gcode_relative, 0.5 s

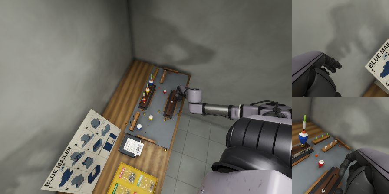R 291 -561 182, 16 12 -98, 47 -88 -3, 13, tips 16 27 108, 23 66 110, 5 43 74, -11 40 66, -27 37 59. L 450 339 395, 0 0 -100, -100 0 0, 96, tips 15 12 123, 26 -105 124, 5 -106 125, -16 -106 122, -40 -102 103. Base. Head -54 60. Camera 199 -54 987, 29 -40 -87, -81 -58 0

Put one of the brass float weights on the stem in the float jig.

T1 G91 G1 X-59.2 Y33.3 Z-72.5 A-2.6 B4.0 C-14.6 S13.1
